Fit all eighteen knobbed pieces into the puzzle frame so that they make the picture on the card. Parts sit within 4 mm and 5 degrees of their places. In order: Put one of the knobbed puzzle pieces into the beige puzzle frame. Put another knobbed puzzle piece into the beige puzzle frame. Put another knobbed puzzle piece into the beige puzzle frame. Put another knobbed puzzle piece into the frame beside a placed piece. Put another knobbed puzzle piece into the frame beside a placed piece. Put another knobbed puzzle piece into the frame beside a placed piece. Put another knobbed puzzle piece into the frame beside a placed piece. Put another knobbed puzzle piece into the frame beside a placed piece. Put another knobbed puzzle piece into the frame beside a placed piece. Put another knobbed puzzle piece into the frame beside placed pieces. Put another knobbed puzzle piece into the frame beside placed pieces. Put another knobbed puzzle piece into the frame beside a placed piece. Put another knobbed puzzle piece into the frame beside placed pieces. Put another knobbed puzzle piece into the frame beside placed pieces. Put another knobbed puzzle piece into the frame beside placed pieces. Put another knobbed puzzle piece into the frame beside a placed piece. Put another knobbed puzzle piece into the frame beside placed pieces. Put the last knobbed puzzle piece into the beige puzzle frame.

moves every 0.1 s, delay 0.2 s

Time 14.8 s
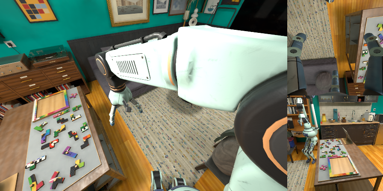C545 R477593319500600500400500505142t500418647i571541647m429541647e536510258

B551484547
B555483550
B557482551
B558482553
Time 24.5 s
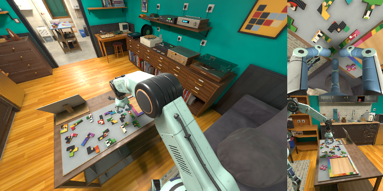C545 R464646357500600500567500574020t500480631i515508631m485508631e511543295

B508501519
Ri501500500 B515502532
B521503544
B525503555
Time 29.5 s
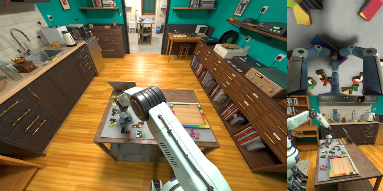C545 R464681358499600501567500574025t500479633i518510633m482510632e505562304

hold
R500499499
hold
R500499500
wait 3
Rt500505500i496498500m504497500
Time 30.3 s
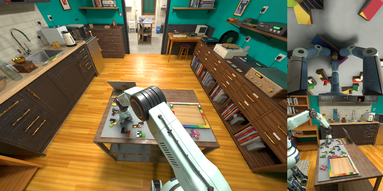C545 R464681358499600501567500574025t500479633i518510633m482510633e505562304

hold
Rt500505500i496498500m504497500
Rt500504500i496498500m505498500
Rt500504500i496498500m505498500
Rt500504500i496497500m505498500
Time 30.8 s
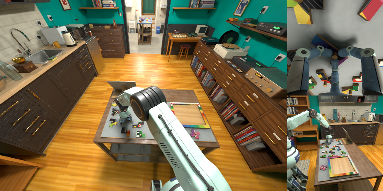C545 R464681358499600501567500574015t500485633i514508633m486507633e505562304

Rt500504500i496497500m505497500
Rt500500499i499500499m501499499
Rt500504496i494497495m506496494
Rt500509493i488493490m512493489
R500500500t500512491i485491487m515491486
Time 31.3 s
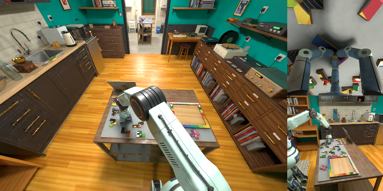C545 R464681358499600501567500574009t500487633i511506633m490506634e505562304

Rt500511493i486492489m514492489
hold
hold
hold
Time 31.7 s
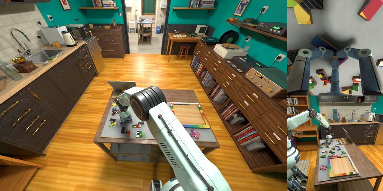C545 R464681357499600501567500574007t500489632i510506632m490506632e505562304

Rt500510493m514491488
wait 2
R500493500
R501481500
R511471499500493500500
R530468497500482500500
R547471496499473500500
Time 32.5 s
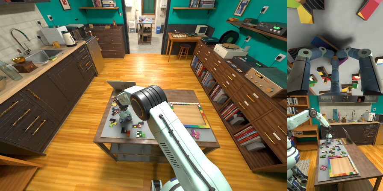C545 R465675357499600501566500575007t500489632i510506632m490506632e507556302

R557478495499466500500
R561485494499463499500
R562489494499463499500
R562492494500462499500
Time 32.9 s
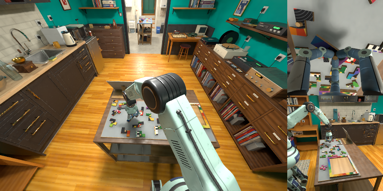C545 R485664355498600501528500596007t500489632i510506632m490506632e521541299

R563495494500461499500
R564496494499462499500
R564497494499462499500
R564499495500461500500
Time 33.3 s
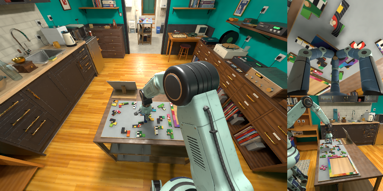C545 R512661352499600500472499596007t500489632i510506632m491506632e535533297

R563500495500461500500
R563501494500462499500
R563503494500462499500
R563505494500462499500
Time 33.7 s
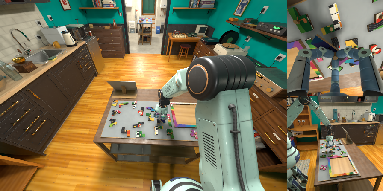C545 R540660350499600500424499565007t500489632i510506632m491506632e549529295

R563507495500462499500
R558511495500465499500
R549515496500470499500
R533519497500479499500
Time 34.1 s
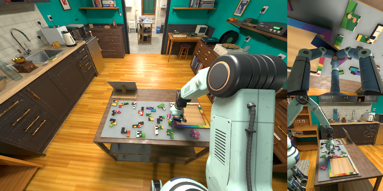C545 R567663347499600500401499513007t500489632i510506632m490506632e562530296

R516522499501490499500
R504518500
R500508500
hold
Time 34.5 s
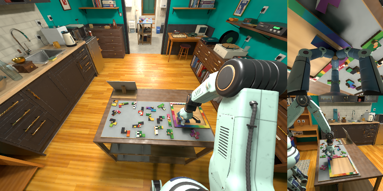C545 R579671345500600500401500488007t500489632i510506632m490506632e568535300

R500500500
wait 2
R500501500
R501503501
R501505501
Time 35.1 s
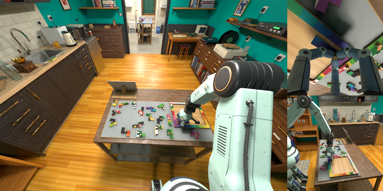C545 R579672345500600500401500488007t500489632i510506632m490506632e568535300

R501506501499501499500
R501506501
R502505501500500499500
R502505501
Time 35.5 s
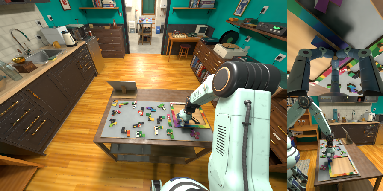C545 R580674346501600499401501489007t500489632i510506632m490506632e568537302

R501505500
R500506500
R499505499
R499505499
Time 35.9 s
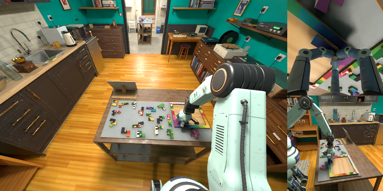C545 R580677346502600500401502489007t500489632i510506632m490506632e568539303

R499504499i486491488m515492489
R500503500
R500502500
hold
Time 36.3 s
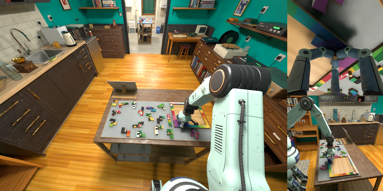C545 R580679346502600500401502489007t500489632i510506632m491506632e568540304

hold
Rt500509494i487493490m512493490
Rt500504497i494497496m506497496
Rt500499500i501500500m499500500
Rt500497500i502501500m498501500
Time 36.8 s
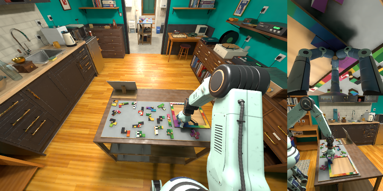C545 R580679346502600500401502489007t500489632i510506632m491506632e568540304

Rt500495500i504502500m496502500
Rt500492501i507504500m492505500
Rt500493500
Rt500496500m495503500
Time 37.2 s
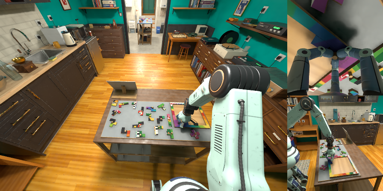C545 R580679346502600500401502489013t500485632i513507632m488507632e568540304

Rt500499500
hold
hold
R500491500
R498480499500501500500
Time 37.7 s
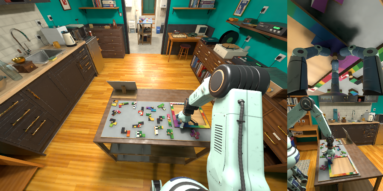C545 R580679346502600500401502489026t500479633i518510632m482511632e568540304

R483477497500509500500i499500500
R463481494500520500500
R449487492500526500500
R445494491500529501500
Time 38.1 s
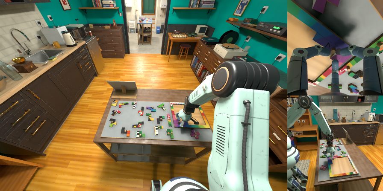C545 R574672345502600500400502499026t500479633i518510632m482511632e563534299

R444500491500530501500
R445503491500529501500
R450506492500526501500
R457509493500523501500
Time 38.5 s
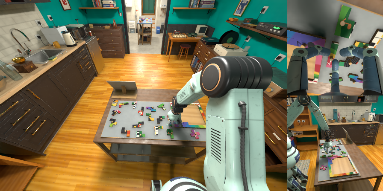C545 R551669341501600500409501541025t500479633i517510632m482511632e550531298

R470512495500516501500
R482515497500510501500
R493511499
R498504500500501501500
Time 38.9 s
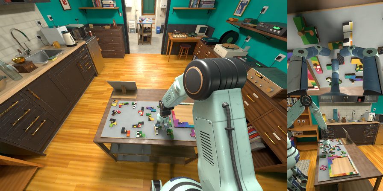C545 R534674339501600500425501566025t500479633i517510632m482511632e542534300

R500500500
hold
hold
R498507500t500503500i498498500m502498500
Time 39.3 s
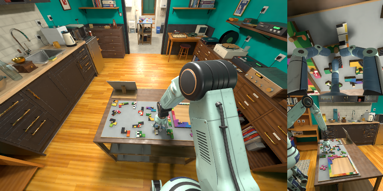C545 R533676339500600500426500567025t500479633i517510632m482511632e542535300

R497514500t500505500i496498500m504498500
R497514500
R499508500t500504500i496498500m504498500
R500503500t500504500i496498500m504498500
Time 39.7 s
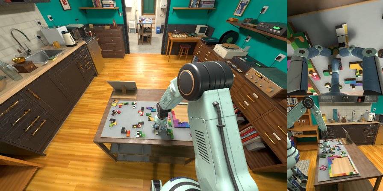C545 R532680339500600500426500567020t500483633i515509632m484509632e541538303

Rt500504500i496498500m504498500
Rt500504500i496497500m504497500
R500498500t500504500i496497500m504497500
R500489500t500500499i500499500m500499500
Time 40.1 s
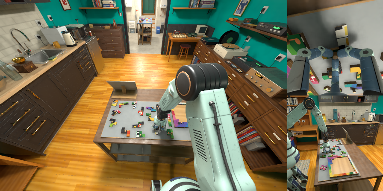C545 R532681339500600500426500567011t500487633i511507632m488507632e541539303

R503477501500501500500t500504496i494496495m506497495
R515468507500507500500t500509493i488493489m511494490
R528465514500514500500t500512491i485491486m515492487
R540470520500520500500t500511493i486492488m514492489
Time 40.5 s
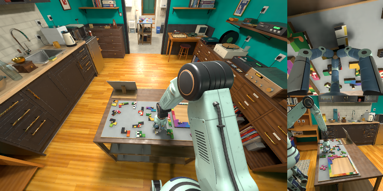C545 R534674339500600500427500569008t500488632i510506632m490506632e543533299

R549478524500524500500
R553486526500525500500
R554489527500526500500t500509494i488493490m512493491
R553492526499526499500t500507495i490493492m510494492
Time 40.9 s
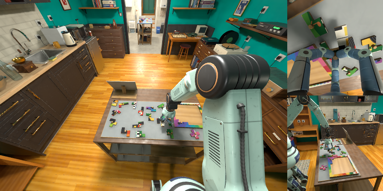C545 R552662348499600500452499588007t500489632i510506632m490506631e555529296

R554493527500526499500t500508494i488493491m511493491
R554495527500526499500t500510493i487492489m513492489
R555497527500526499500t500509494i488493490m512493491
R554499527500526499500t500507495i490493492m510494492
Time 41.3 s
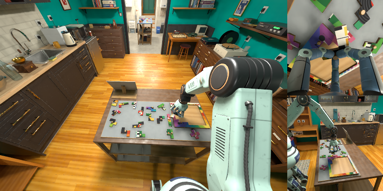C545 R576658359499600500490500599007t500489632i510506632m490506631e566534300

R554500527500526499500t500508494i488493490m511493491
R555502527501527499500t500507495i489493492m510493492
R554503527501526499500t500508494i488493490m511493491
R553506527500525500500t500510494i487492490m513492490
